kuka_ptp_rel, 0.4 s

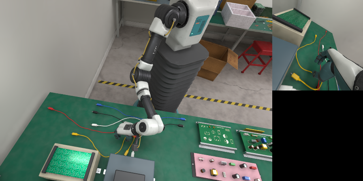R joints 11 28 74 -6 -108 128, 329 -543 78, 4 -8 -100, -74 -67 3, 28, tips 15 25 124, 24 69 125, 6 68 125, -10 40 66, -21 39 60. Torso joints 417. Base. Camera 588 -650 870, -53 32 -78, 42 90 8

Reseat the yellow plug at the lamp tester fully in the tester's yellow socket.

GRIP(44.9)
SET_thumb({thumb_x -0.1, thumb_y -21.8, thumb_z 2.2})
SET_index({index_x -4.0, index_y 24.8, index_z 2.2})
SET_middle({middle_x -1.0, middle_y -21.1, middle_z -22.0})
